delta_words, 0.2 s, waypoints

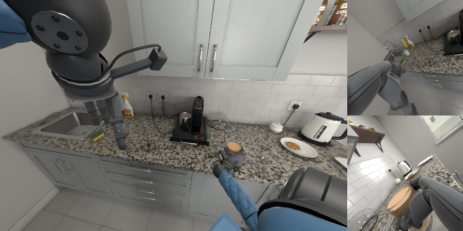R 383 560 540, 23 20 95, 97 -8 -21, 73, tips 13 1 123, 28 91 125, 6 90 124, -16 88 121. L -138 165 224, 0 100 0, 56 0 -83, 96, tips 17 13 122, 29 -106 124, 6 -107 125, -18 -107 121. Camera 1551, 0 50 87, 100 0 0

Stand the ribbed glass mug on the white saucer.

R left 1 down 11 tipaway 0 close 14t507547493i498475499m500483498r500494500 L left 1 tipaway 0
